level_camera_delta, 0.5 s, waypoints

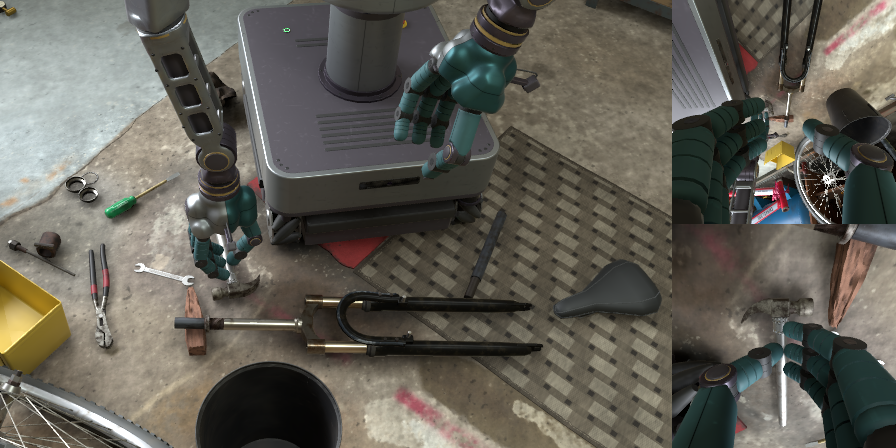R -160 1345 1022, 1 100 -1, -96 0 -28, 0, tips 0 -16 232, 37 11 235, 0 12 235, -37 11 235. L 223 888 936, -29 96 -6, 15 -2 -99, 59, tips 0 45 232, 37 -41 234, 0 -42 235, -37 -41 234. Camera 1402, 5 76 65, 100 -7 0

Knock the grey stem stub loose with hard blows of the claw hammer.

R480500560500500500536t500483500i500520500m500519500r500520500 L500500499500500500501t500501500i500500500m500500500r500500500
